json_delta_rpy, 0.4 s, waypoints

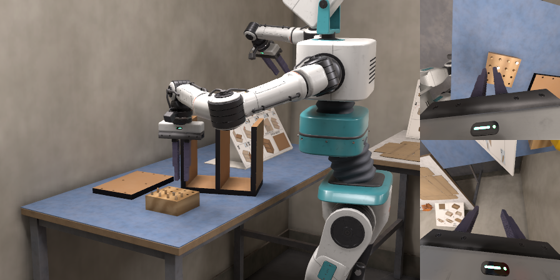R 396 -762 326, -36 -60 -71, 86 -51 1, 66. L 447 270 111, 0 0 -100, 99 13 0, 18. Base. Camera -258 1934 605, 34 -92 -21, -94 -35 0

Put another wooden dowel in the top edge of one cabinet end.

{"right": {"position": {"x": 2.5, "y": 2.0, "z": 1.0}, "rotation": {"roll": -0.1, "pitch": 0.1, "yaw": -0.1}}, "left": {"position": {"x": -0.6, "y": 1.0, "z": 0.2}, "rotation": {"roll": -0.2, "pitch": -0.1, "yaw": 0.0}}, "base": {"forward": -0.2, "left": 0.1, "turn_left": 0.1}}
